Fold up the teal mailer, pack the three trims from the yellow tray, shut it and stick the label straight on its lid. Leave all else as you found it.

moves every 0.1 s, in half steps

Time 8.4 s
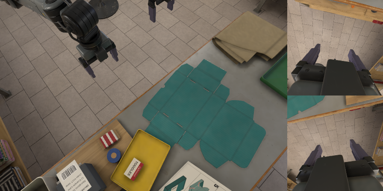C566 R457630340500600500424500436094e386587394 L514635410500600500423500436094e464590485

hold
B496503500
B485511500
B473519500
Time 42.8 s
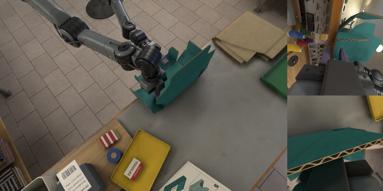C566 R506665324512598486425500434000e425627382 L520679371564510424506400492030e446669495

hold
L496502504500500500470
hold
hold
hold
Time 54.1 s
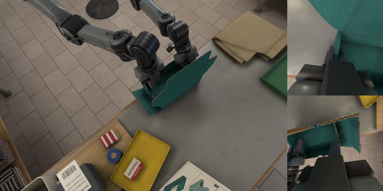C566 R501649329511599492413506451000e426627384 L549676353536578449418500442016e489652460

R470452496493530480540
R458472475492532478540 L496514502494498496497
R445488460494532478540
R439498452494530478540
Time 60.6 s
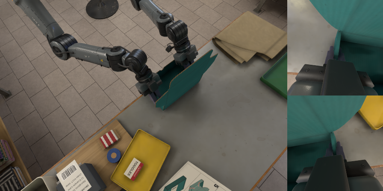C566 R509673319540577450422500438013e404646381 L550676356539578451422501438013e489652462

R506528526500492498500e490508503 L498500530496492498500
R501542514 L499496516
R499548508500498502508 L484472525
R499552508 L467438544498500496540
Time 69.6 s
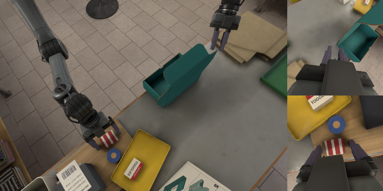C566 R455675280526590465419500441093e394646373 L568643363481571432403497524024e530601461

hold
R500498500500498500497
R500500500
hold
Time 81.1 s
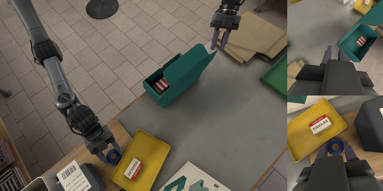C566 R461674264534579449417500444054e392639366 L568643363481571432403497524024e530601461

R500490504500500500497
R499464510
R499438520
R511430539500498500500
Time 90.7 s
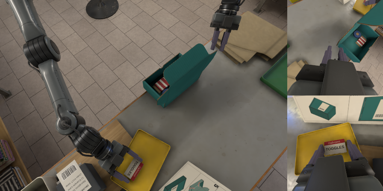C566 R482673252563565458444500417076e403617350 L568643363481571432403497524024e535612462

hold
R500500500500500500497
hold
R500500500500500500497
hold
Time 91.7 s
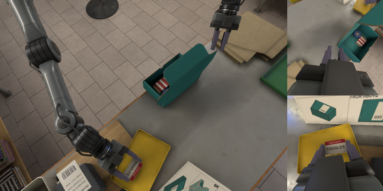C566 R481669252563565458444500417069e402622351 L568643363481571432403497524024e535612462

R501434546500502500500
R505444570502504500500
R506464590502506500500
R505480602500506500500
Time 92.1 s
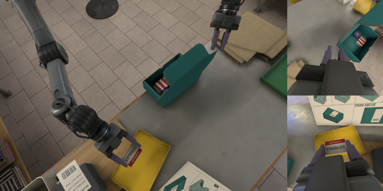C566 R482657266561566456441500419069e401638362 L568643363481571432403497524024e535612462

R506488608500506502500
R506490608502506502500
R509490606502508500500
R513490605500508500500
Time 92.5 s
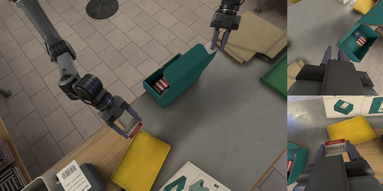C566 R483654287558567454438500422069e400653377 L568643363481571432403497524024e535612462

R525492604500506500500
R537494598502508500500
R552496589502508502500
R566498582500506502500
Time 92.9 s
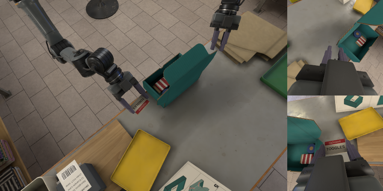C566 R491653312555567450432500426069e396658383 L568643363481571432403497524024e535612462

R578500577500506500500
R581502571502508500500
R583502566502508500500
R583502566500506500500
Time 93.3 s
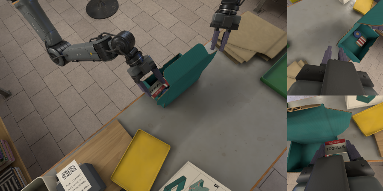C566 R508653327551568447428500431069e399652376 L568643363481571432403497524024e535612462

R583502568500506500500
R583500568500506502500
R585500566502506502500
R581500565502506500500
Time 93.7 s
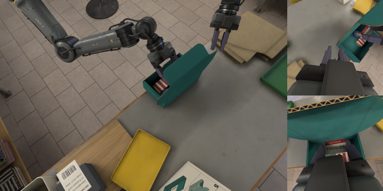C566 R526653342548568445424500435069e414643375 L568643363481571432403497524024e535612462

R551500543500504500500
R517500515
hold
hold
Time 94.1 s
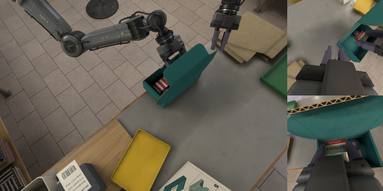C566 R533653348546568444423500436069e420639377 L568643363481571432403497524024e535612462

hold
hold
R500500502 L502500502
R500500502 L502500502
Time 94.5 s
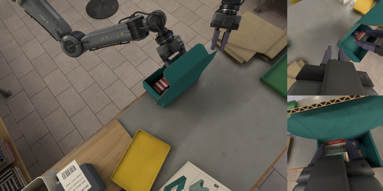C566 R533653348547568444423500436069e420639377 L569643363481571432403497524024e535612462

hold
L500500502
hold
hold
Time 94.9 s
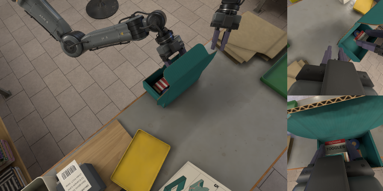C566 R533653348547568444423500436069e420639377 L569643364481571432403497524024e535613462

R509540489
R519578479e500502502
R517594479e500502504
R513588481
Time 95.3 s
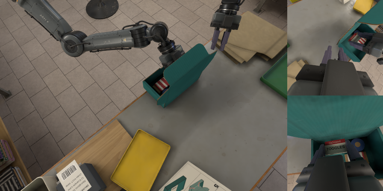C566 R536667344547568444423500436069e420639378 L569643364481571432403497524024e535613462

R507564491
R502534500500500498510
R500512502
hold
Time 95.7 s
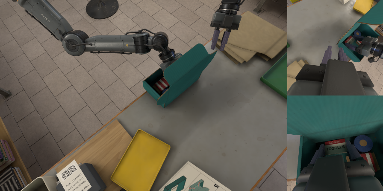C566 R537676344547568444423500436073e421640380 L569643364481571432403497524024e535613462

hold
hold
Re499490486
Re500478474
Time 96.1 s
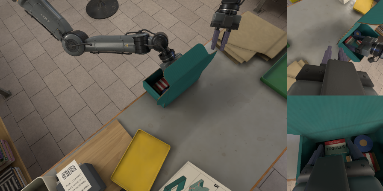C566 R537676344547568444423500436079e420639378 L569643364481571432403497524024e535613462

Re502472470
Re504470472
Re506466474
Re510464475
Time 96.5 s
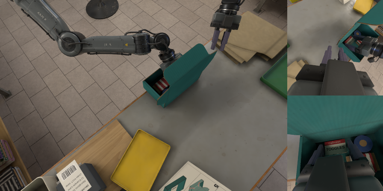C566 R537676343547568443423500436079e421632372 L569643364481571432403497524024e535612462

Re513462479
R502500500502498502497e515460483
R496478504e507468483
R489444511e495484484
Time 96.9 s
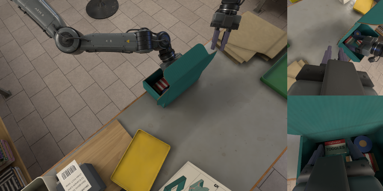C566 R537674344547568444424500435079e423625368 L569643364481571432403497524024e535613462

R479420516e487498487
R471410516e485508491
R460418503500492500497 L500500500
R446438478500480500500
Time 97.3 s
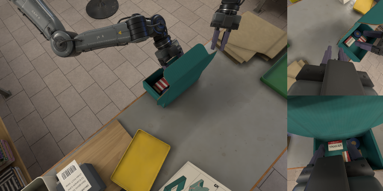C566 R530656346549568446425500433073e419626364 L569643364481571432403497524024e535612462

R437460458500472500497
R436478448500466502500
R438488446502464502497
R438488446502464502500e421490455
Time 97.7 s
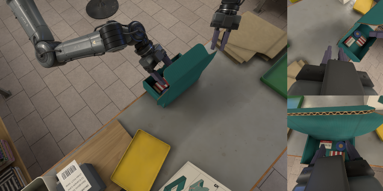C566 R517650336560569459444500417067e402629355 L569643364481571432403497524024e535612462

R438488446500464500497e419484458
R438488446500464500500
R436490448502464502497
R438488448502464502500e438472472
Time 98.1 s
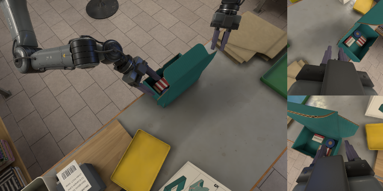C566 R503647324568570477468500405061e386625347 L569643364481571432403497524024e535612462

R450488445502464500497e454464475
R464488442502464500500 L500500502
R492488440502466500497 L498500502498500498500e507504514
R520492440502468502500e557436486 L500500504
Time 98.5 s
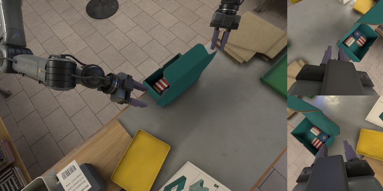C566 R495645312572570497495501400055e382616343 L568643364482571432403498524024e535613464

R529492452500474502497e561426488 L502500504
R516492473498488500500 L500500500500502500500
R501500492500498500497
L496502502
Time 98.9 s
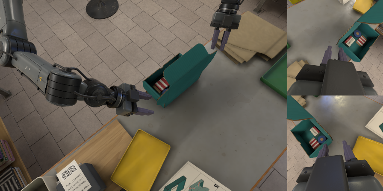C566 R499643305571570506507502400049e390607341 L568643364481571432403498524024e536613464

R500502502500500500497
R502498500
R502498500500500500497
hold
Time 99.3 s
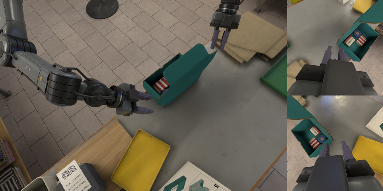C566 R499643305571570506507502400043e390607341 L568643364481571432403498524024e536613464

R498500500500500500497 L498502498
hold
R500500498500500500497
hold
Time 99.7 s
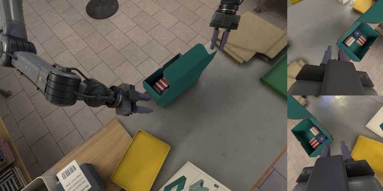C566 R499644305571570506507502400037e390607341 L568644364481571432403498524024e536613464

R500500500500500500497
hold
R500500500500500500497
hold
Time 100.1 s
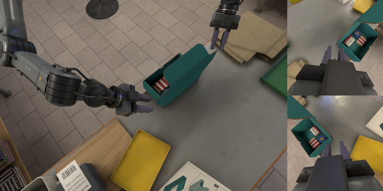C566 R499644305571570506507502400031e390607341 L568643364481571432403498524024e536613464

R500500500500500500497
hold
R513500507500502500496 L491500489
R539500517 L475500464498500500500e497494490
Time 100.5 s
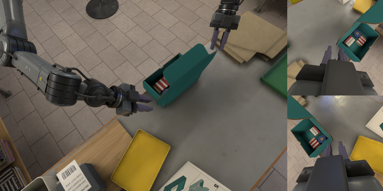C566 R500644306571570506507502400024e390607342 L567644363481571432403498524024e535613463

R552498522 L469500452
R545498519 L475498460
R527500514498508500500 L482498475500492498500
R507502512498522502500 L488500495502478498500
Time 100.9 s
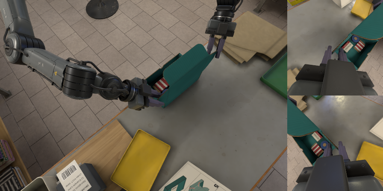C566 R509643310571570504504501400024e397607344 L562643354483570431403499522024e534613460

R493502511500534502500 L489504509502466500500
R491502511500538502500 L489504511502462500497
R493502511500538502500 L489504509502462500509
R495502510500538502500 L490502507502462500500
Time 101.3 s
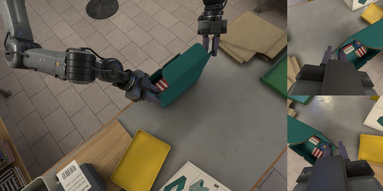C566 R507643312568571485477501403025e392613344 L560643356503571430400499495025e532624466

R497502512500538502500 L488502507502462500500
R497502514500536504500 L488502505502462500500
R499502514500536502500 L488502505502464500500
R501502514502538502500 L486502503502464502500
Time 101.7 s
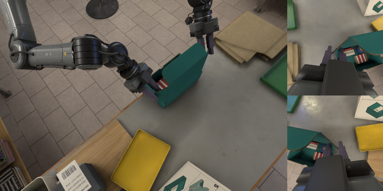C566 R506643315560572466451500413025e394616345 L558643358523572435406500467024e529630467

R501502514502538502500 L486502501502462502500
R501502514502536502500 L486502501502462502500e472516470
R501502514502536502500 L486502499502462502500e465516464
R503504514502538502500 L486502499502464502500e465514462
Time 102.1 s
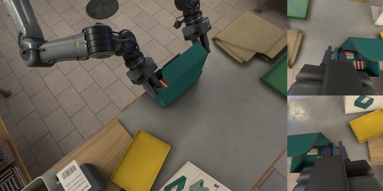C566 R506643317547574451428500431024e402616349 L555643359540574445419500441024e523633461

R505504516502532502500 L486502499502470502500e459514461
R507504516504518504500 L486502499504482504500e457512461
R507502518506508506500 L484502497506490506500e459506461
R520496529508500503500e526442494 L484502497506494506500e461504465
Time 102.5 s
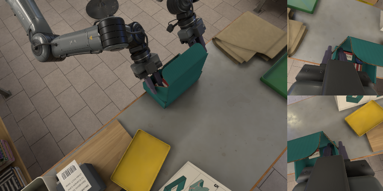C566 R507644320537576446417500444024e411615353 L552644359546576454430500429024e515635453

R520498529508500503500e514390475 L484502497506496506500e459502465
R498504506509508507476e511378479 L482502495509494507476e457502461
R494506504513512511500e526412502 L477504488511494511500e451494455
R505502512515510511500e537448519 L475504486511494511500e457490461
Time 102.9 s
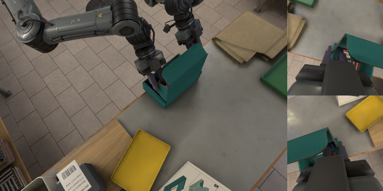C566 R509644324531581450415500447024e415593350 L548644357543581461433499426024e505635445

R509500513 L483502491
R505500508 L494500498502500502500
hold
hold
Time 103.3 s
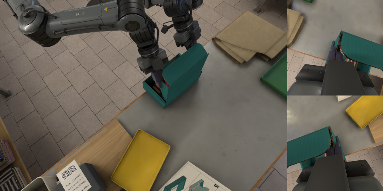C566 R510644325528584453414500449006e419591352 L546644357541584464434500425006e502635442

hold
hold
R502508500487500491500 L502506498489500489500e535520544
R504516498475500480500 L504512496476500478500
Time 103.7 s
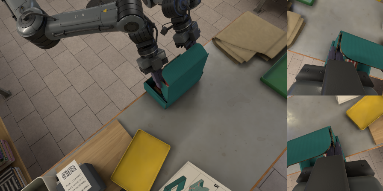C566 R510645325532579448414501449006e417592351 L547644356546579460435499424006e505636446

R504524502470500474500 L502522500470502476500
R504524502470500474500 L502524500470502476500
R506526496472500476500 L504524496470502476500e595462604
R507528491472500478500 L503524492470502478500e576452583
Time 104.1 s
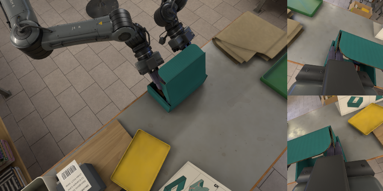C566 R511649325545558432414506449006e408599347 L548649355559558444434495425006e527633469

R507530491474500478500 L503526492472502478500e560444556
R508532493474500478500 L508528495472502478500e544444529
R506532496475500480500 L508528497472502478500e526454506
R500530500475498480500 L504526500474502478500e511466485
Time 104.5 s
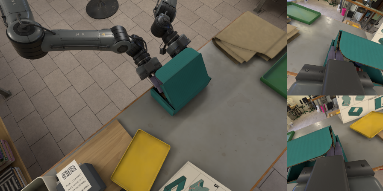C566 R512655324553534422416510447006e407597346 L548655354566534433432491427006e537621476

R498522500479498483500 L500518504481500483518
L500508504489500491500
R500504498 L502500500
hold
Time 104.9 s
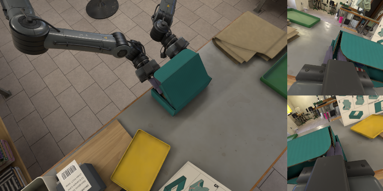C566 R512657324555526421417511446006e410593347 L549657355568525431431490428024e538618473

hold
hold
L499496508
L497492520
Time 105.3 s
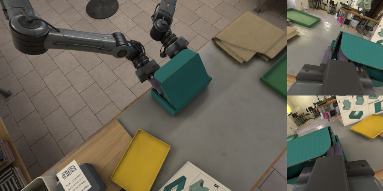C566 R512657324555526421417511446006e410593347 L548656356568525431431490428024e538618474

L489488539500498502500
L470488558
L473490568501494508500
L498492564499486518500
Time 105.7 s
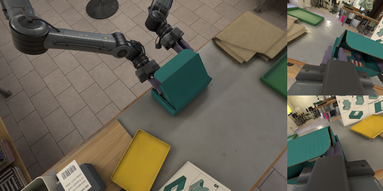C566 R512657324555526421417511446006e410593347 L544654369569529433434487426024e541614480

L520494555500480526500
L529492544500476530500
L524484530498476530500
L515470517498478528500
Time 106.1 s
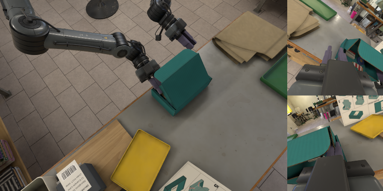C566 R512657324555526421417511446006e410593347 L549651377571544445452473416024e538627492

L505456508498478528500
R500500500 L500450504498476528500
L496448500498476528500
L494448498498476528500e453534433
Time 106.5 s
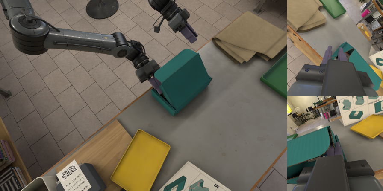C566 R512657324555526421417511446006e410593347 L548641378568559457474464410024e526642486

L492450497498476530525e459518429
L490456495500476530500e469500426
L485464483500478528500
L480478471498478528500
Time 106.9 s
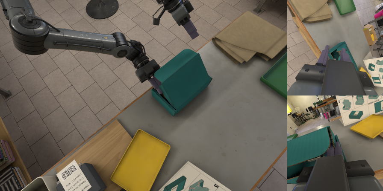C566 R512657324555526421417511446006e410593347 L545632375559574467499460408047e518644469

L473488462498478528500
L471494456500476528500
L471498454500476530500
L471498452498478530500
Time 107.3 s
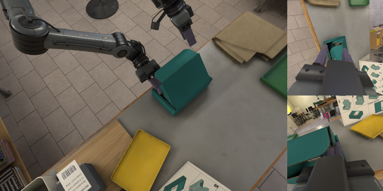C566 R512657324555526421417511446006e410593347 L539631366546586476524462411049e512638453

L471498452498478528500
L471496454498478528500
L469498454498478528500
L469504452498478528500
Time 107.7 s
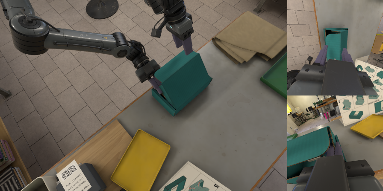C566 R512657324555526421417511446006e410593347 L532631355529594482547469417049e505630440

L471508452498478530500
L471512454498478530500
L475510464500484522500
L487506483
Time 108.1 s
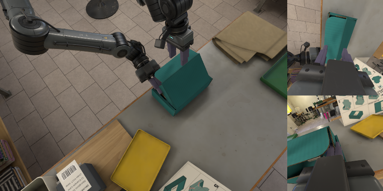C566 R512657324555526421417511446006e410593347 L526633346513598484562480425049e497621431

L498502498498498500500
hold
L502500502500500500500
hold
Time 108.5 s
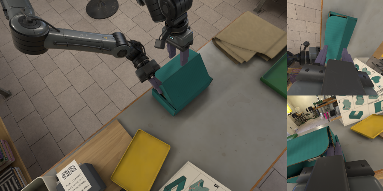C566 R512657324555526421417511446006e410593347 L527633346514598484563479425049e496621431

hold
hold
L508530493502500502500
L515556487502502502500
L513554489502502502500
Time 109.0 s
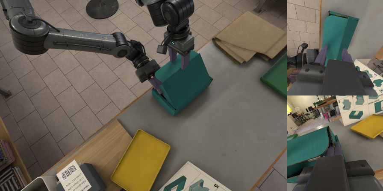C566 R512657324555526421417511446006e410593347 L528638345513598485563480425049e495622430

R500500500500500500518 L508534493
L504518498
R500500500
hold
